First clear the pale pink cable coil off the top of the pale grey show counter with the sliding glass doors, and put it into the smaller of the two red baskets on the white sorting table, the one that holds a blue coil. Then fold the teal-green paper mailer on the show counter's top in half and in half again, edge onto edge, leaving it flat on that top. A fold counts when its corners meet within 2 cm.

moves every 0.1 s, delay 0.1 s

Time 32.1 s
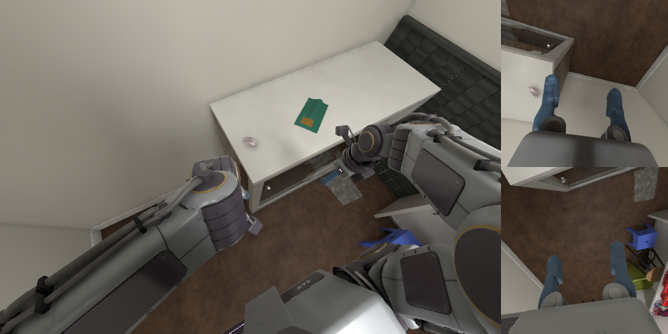C567 R563616290500600500588500547072e546526240 L489609268500600500411500453072e456537220 E473567

hold
B505499495
B516496483
B531492467
B544489454
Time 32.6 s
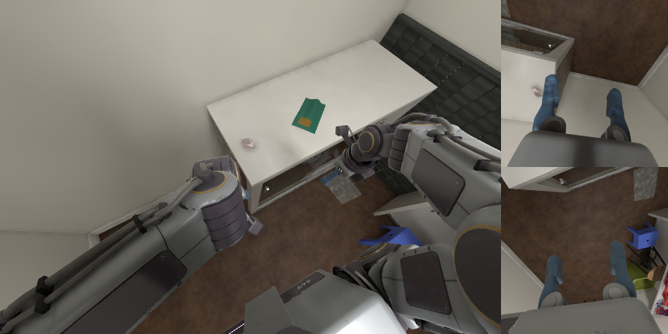C567 R565612295500600500590500545072e546522245 L490604275500600500410500456072e456533226 E473567

B551487447
B551487446
B545488452
B534491464
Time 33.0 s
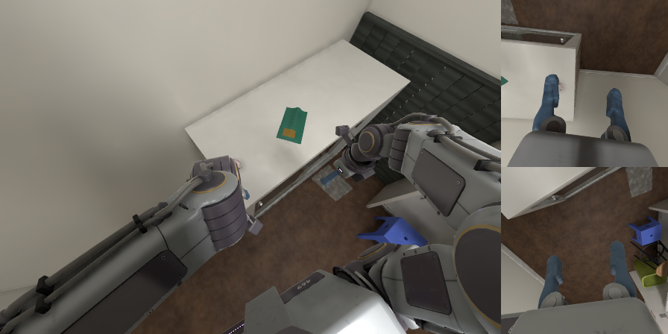C567 R565616295500600500590500544072e546526244 L489609275500600500410500456072e456538224 E473567

B519495479
hold
hold
hold
